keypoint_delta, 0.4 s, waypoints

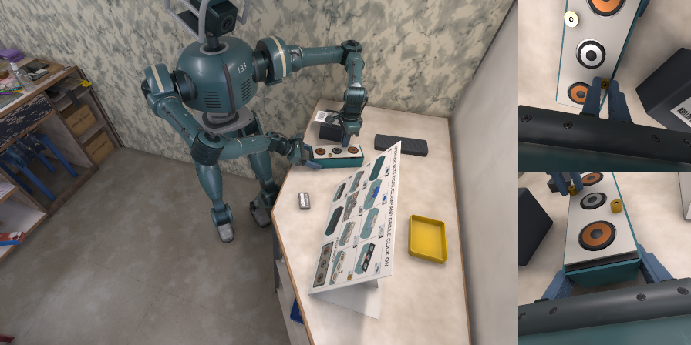R 187 813 800, 87 49 0, 0 0 -100, 80. L 294 756 828, 0 100 0, -7 0 100, 12. Base. Camera 830, -4 74 67, 100 6 0

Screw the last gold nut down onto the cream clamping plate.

R499501500503498490502498510 L500500501517499480480499518 B500500500
